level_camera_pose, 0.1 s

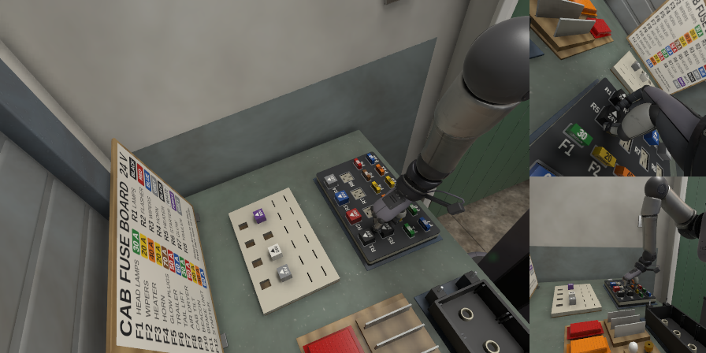R 166 683 353, 0 100 0, -95 0 -32, 12, tips 12 22 104, 13 56 105, 6 38 53, -9 36 47. Base. Camera 737, -15 77 63, 98 19 0
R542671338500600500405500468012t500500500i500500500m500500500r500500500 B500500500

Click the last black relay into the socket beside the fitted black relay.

R542670338500600500405500468000t503526490i504476490m500500501
